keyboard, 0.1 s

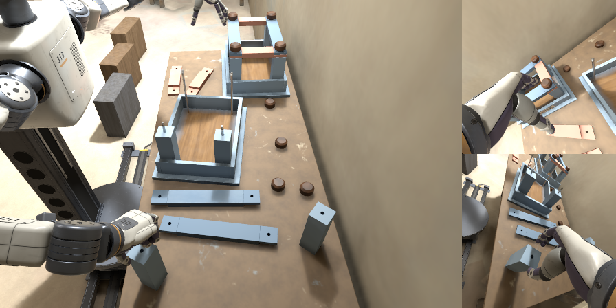R -210 632 320, 0 100 -1, 44 1 90, 62, tips 15 8 125, 24 85 126, 6 85 126, -10 40 66, -22 39 59. L -88 508 1156, 0 100 0, -100 0 -3, 96, tips 15 12 123, 21 -106 124, 4 -106 125, -13 -107 122, -28 -104 102. Camera 821, -1 73 68, 100 1 0

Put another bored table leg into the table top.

R> f3
